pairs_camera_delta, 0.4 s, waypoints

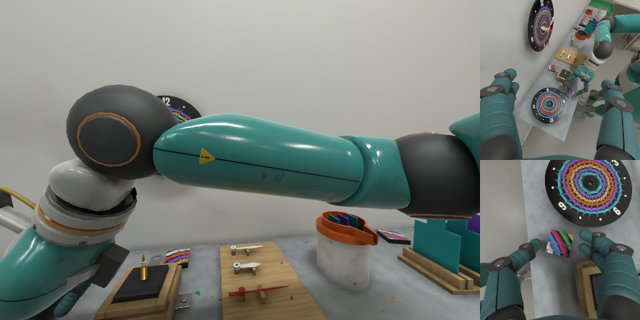R -215 173 154, -55 83 11, -7 -17 98, 58, tips 0 -38 145, 12 37 147, -12 37 146. L -359 -122 167, 72 56 41, 52 -3 -86, 126, tips 0 75 145, 12 -74 147, -12 -74 147. Base. Camera 236, 0 -100 -5

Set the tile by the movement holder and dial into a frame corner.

R: position x=-5 y=+11 z=+1 rotation rx=+0.0 ry=-1.3 rz=+0.8 grip=+1 thumb thumb_x=+0 thumb_y=+0 thumb_z=+0 index index_x=+0 index_y=+0 index_z=+0 middle middle_x=+0 middle_y=-1 middle_z=+1 | L: position x=+0 y=+0 z=+0
